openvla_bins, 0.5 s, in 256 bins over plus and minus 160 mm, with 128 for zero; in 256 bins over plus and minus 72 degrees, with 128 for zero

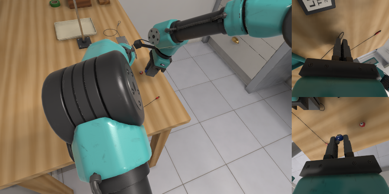R 19 -109 747, -43 56 70, -10 -81 58, 18. L -90 -8 748, 27 58 77, 96 -10 -26, 4. Camera 633, 8 -58 -81

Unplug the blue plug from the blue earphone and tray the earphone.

128 128 128 128 128 128 34 128 130 131 128 128 128 38
